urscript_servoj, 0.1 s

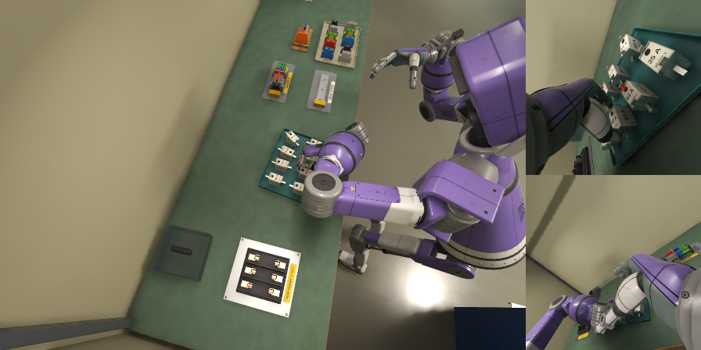R joints 50 32 22 141 -86 81 -107, 374 -117 322, -13 97 -21, 99 14 -1, 96, tips 15 -12 123, 21 106 124, 4 106 125, -13 107 122. L joints -62 147 73 124 46 -113 92, 452 174 47, -11 52 -84, -98 -22 0, 29, tips 15 -16 125, 15 -77 125, 6 -44 75, -10 -40 66. Torso joints 362. Base. Camera 335 645 941, 24 -36 -90, -80 -60 3
servoj([0.8684, 0.5546, 0.3826, 2.4617, -1.4931, 1.4057, -1.8589]) # right
rq_move(0) # right
set_thumb([0.015, -0.012, 0.123]) # right
set_index([0.021, 0.106, 0.124]) # right
set_middle([0.004, 0.106, 0.125]) # right
set_ring([-0.013, 0.107, 0.122]) # right
servoj([-1.0903, 2.5635, 1.2659, 2.1557, 0.7955, -1.9674, 1.5997]) # left
rq_move(177) # left
set_thumb([0.015, -0.016, 0.125]) # left
set_index([0.015, -0.077, 0.125]) # left
set_middle([0.006, -0.044, 0.075]) # left
set_ring([-0.010, -0.040, 0.066]) # left
set_torso([0.362])
set_base([0.000, 0.000, 0.0000])

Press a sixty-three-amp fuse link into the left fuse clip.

rq_move(220) # left
set_thumb([0.015, -0.024, 0.124]) # left
set_index([0.015, -0.069, 0.124]) # left
set_middle([0.006, -0.043, 0.074]) # left
